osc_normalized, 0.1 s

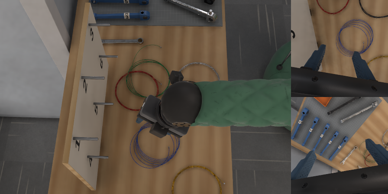R 565 -571 274, 0 0 -100, 0 100 0, 110. L 929 -240 141, 12 -32 -94, -34 88 -34, 60. Camera 1129 -10 996, -26 -32 -91, -69 72 -5

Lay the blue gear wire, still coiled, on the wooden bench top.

[0.000, 0.000, 0.000, 0.000, 0.000, 0.000, -1.00, -0.006, 0.010, 0.030, 0.000, 0.000, 0.000, -0.09]
